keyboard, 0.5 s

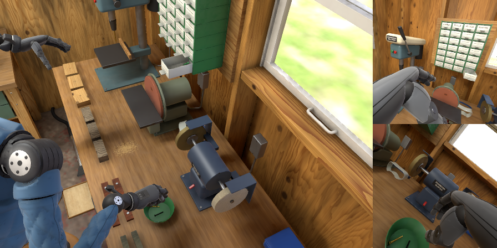R -91 1101 619, 29 94 18, 80 -34 50, 34, tips 17 22 123, 26 73 124, 6 72 124, -13 40 67. L -488 725 1032, 73 66 -20, -40 16 -90, 96, tips 17 13 122, 29 -106 124, 6 -107 125, -18 -107 121. Camera 1239, 2 73 68, 100 -3 0

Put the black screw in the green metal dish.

R> r57 z62 thumb 1 -26 -1 index 2 24 0 middle 0 28 0
